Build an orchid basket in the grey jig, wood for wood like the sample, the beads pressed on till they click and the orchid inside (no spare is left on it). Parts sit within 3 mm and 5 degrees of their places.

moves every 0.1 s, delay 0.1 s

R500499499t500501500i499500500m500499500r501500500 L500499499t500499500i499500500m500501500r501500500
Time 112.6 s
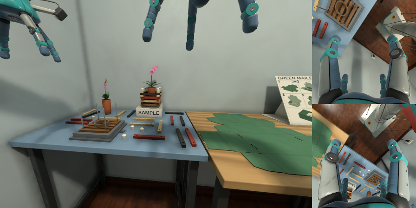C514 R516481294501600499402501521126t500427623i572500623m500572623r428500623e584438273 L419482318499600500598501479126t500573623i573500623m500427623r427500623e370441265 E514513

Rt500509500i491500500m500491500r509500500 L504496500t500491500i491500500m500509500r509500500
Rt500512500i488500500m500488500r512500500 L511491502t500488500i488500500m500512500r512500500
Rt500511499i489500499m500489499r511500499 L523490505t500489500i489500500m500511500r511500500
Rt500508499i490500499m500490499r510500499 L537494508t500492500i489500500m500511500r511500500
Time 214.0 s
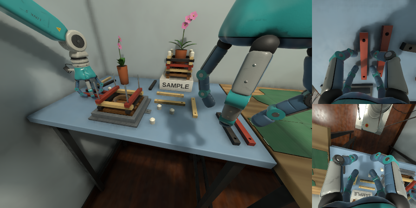C534 R529519279500600500425500566043t500472623i528500623m500529623r472500623e595437275 L424556359500600500447500584043t500529623i528500623m500472623r472500623e402459305 E512533

L500501499i489500500m500512500r512500500
Lt500498499i497500499m500504499r504500499
Lt500494497i490500496m500510495r511500495
Lt500488494i483500491m500518490r518500490
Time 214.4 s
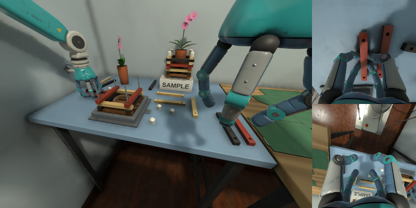C534 R529519279500600500425500566043t500472623i528500623m500529623r472500623e595437275 L424557359500600500447500585026t500520623i520500623m500481623r481500623e403459305 E512533

Lt500485493i479500489m500522488r522500488
hold
Lm500520489
L500497500
L500493500
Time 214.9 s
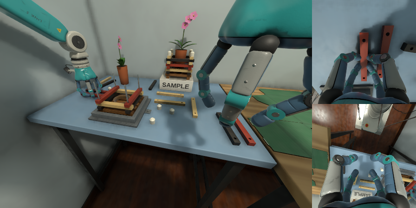C534 R529519279500600500425500566043t500472623i528500623m500529623r472500623e595437275 L424557359500600500447500584020t500517622i517500621m500483622r483500622e403459305 E512533

L501487498
L505475493
L511464488
L519460482500499500500
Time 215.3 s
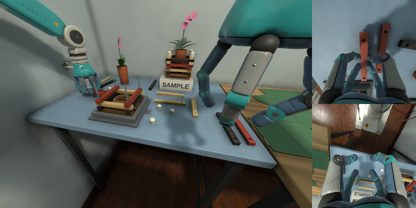C534 R529519279500600500425500566043t500472623i528500623m500529623r472500623e595437275 L425551358500600500447500585020t500517622i517500621m500483622r483500622e401455304 E512533

L525461476
L528464473e497475491
L529467471500499501500e497479491
L531470470
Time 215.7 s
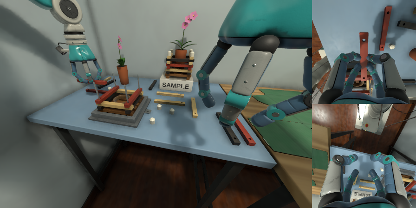C534 R529519279500600500425500566043t500472623i528500623m500529623r472500623e595437275 L436535349500600500446500584020t500517622i517500621m500483622r483500622e399442299 E512533

L534472469
L535476468
L535480467499499500500
L534486468
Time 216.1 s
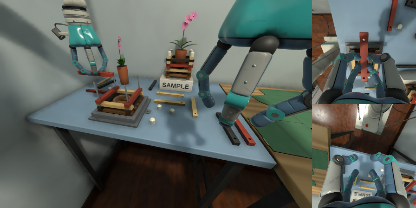C534 R529519279500600500425500566043t500472623i528500623m500529623r472500623e595437275 L451523336499600501445499584020t500517622i517500621m500483622r483500622e402432296 E512533

L533492470
L525500478
L514505486
L505504493
